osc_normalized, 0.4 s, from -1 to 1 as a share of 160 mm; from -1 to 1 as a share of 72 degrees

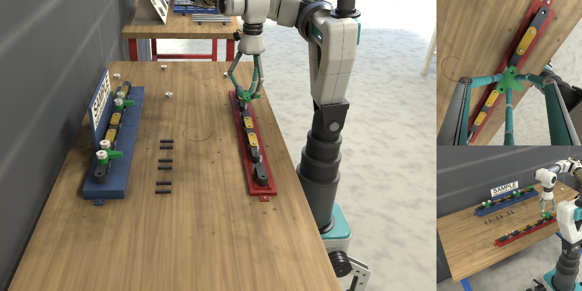R 289 5 94, 0 0 -100, -100 0 0, 26, tips 0 -22 199, 15 9 198, -17 9 198. Base. Camera 486 1226 666, -7 -84 -53, -100 7 3

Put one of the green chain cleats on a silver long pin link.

[0.005, -0.008, -0.016, -0.001, -0.032, 0.000, 0.87, 0.000, 0.000, 0.000, 0.000, 0.000, 0.000, 0.000, 0.000, 0.000, 0.000, 0.000, 0.000]
